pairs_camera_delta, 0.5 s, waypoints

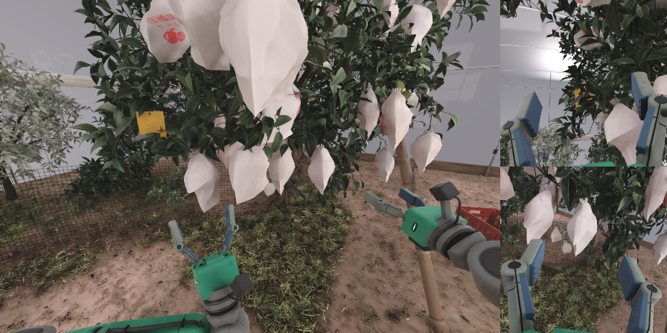R 321 67 464, -14 -39 91, 99 -5 13, 80. L -91 93 378, -25 -96 15, 86 -16 48, 93. Base. Head 0 18. Camera 1071, -1 -95 -31

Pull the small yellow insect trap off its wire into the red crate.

R: position x=+0 y=+0 z=+1 rotation rx=+0.0 ry=+0.0 rz=+0.1 | L: position x=+0 y=+0 z=+0 | base forward=+20 left=+151 turn_left=-5.4 | head pan=+0.1 tilt=+0.1
